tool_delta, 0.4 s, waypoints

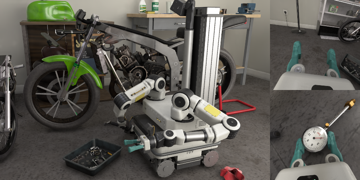R -14 883 1842, 38 64 67, 87 0 -50, 63. L -26 574 1041, -96 7 -25, -24 12 96, 72. Camera 910, 0 29 96, 100 -1 0

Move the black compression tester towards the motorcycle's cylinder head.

R493500506500500500490 L500500500
